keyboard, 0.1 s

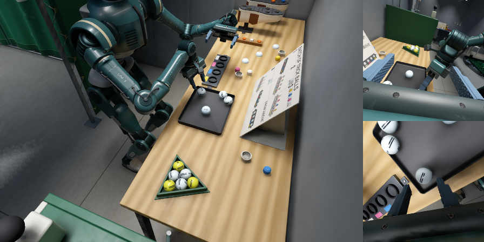R 84 711 884, 30 95 5, -73 27 -63, 51. L 176 545 977, -38 7 -92, -93 -3 37, 110. Base. Camera 794, 0 75 67, 100 0 0

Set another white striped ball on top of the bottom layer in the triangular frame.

R> d2 f5
